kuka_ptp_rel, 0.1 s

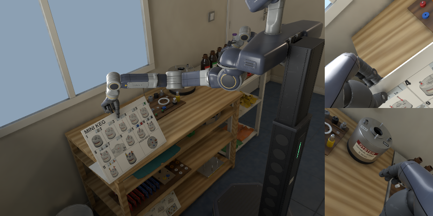R joints 67 62 -66 123 49 -97 40, 442 -259 310, 0 0 -100, 100 -8 0, 96, tips 15 -12 123, 21 106 124, 4 106 125, -13 107 122, -28 104 102. L joints 17 77 64 48 -42 -86 -57, 569 526 247, -21 -1 -98, -98 -3 21, 0, tips 15 -38 123, 23 -50 125, 6 -50 125, -10 -42 56, -22 -41 51. Torso joints 653. Base. Camera -486 1086 979, 66 -55 -52, -68 -73 -8

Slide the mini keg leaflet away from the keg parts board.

R: PTP_REL {A1 -0.05, A2 0.02, A3 0.00, A4 0.00, A5 -0.02, A6 -0.02, A7 0.04}
L: PTP_REL {A1 0.49, A2 0.21, A3 -0.08, A4 -0.60, A5 0.00, A6 0.07, A7 0.03}
